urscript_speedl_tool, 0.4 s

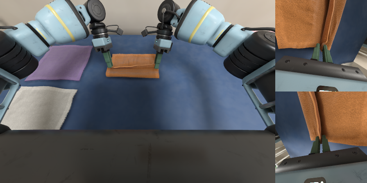R 96 348 345, -13 88 -47, -4 46 88, 9. L -142 346 350, 14 87 -46, -2 -47 -88, 11. Base. Head 0 61. Camera 377, 0 88 48, 100 0 0

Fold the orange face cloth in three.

speedl(in_tool([0.000, 0.006, -0.007, 0.00, 0.01, -0.01]), a=5) # right
rq_move(212) # right
speedl(in_tool([0.000, -0.007, -0.005, 0.00, 0.00, 0.00]), a=5) # left
rq_move(209) # left
set_base([0.000, 0.000, 0.000])
set_head([0.00, 0.00])
